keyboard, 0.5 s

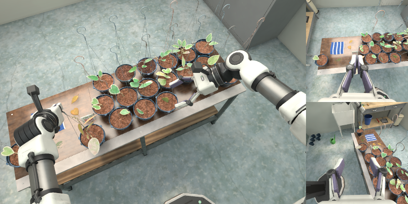R 78 594 314, -80 57 -15, -19 0 98, 70. L -335 628 283, -21 73 65, 95 0 30, 2. Camera 1891, 0 90 44, 100 0 0

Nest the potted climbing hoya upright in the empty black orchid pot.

L> d1 r4 s4 z45
